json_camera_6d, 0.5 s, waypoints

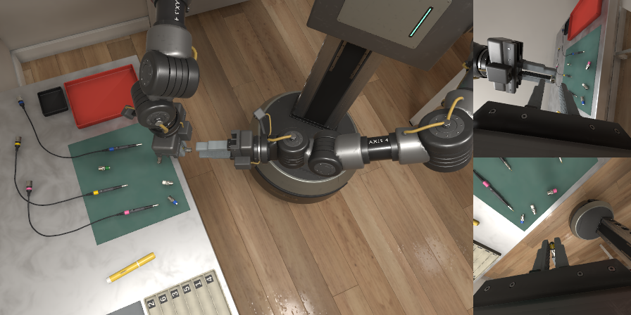R -132 -21 917, 11 39 92, 11 -92 38, 11. L -79 -17 914, -99 2 13, 12 39 91, 28. Camera 996, 9 -39 -92
{"right": {"position": [-0.132, -0.021, 0.917], "rotation": [-0.988, -0.056, 0.145, 0.107, -0.920, 0.376], "gripper": 0.011}, "left": {"position": [-0.079, -0.017, 0.914], "rotation": [0.035, -0.920, 0.391, 0.123, 0.392, 0.912], "gripper": 0.028}}

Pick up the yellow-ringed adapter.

{"right": {"position": [-0.130, -0.022, 0.915], "rotation": [-0.992, 0.011, 0.125, 0.039, -0.921, 0.388], "gripper": 0.000}, "left": {"position": [-0.085, -0.017, 0.915], "rotation": [0.033, -0.919, 0.392, 0.123, 0.393, 0.911], "gripper": 0.028}}
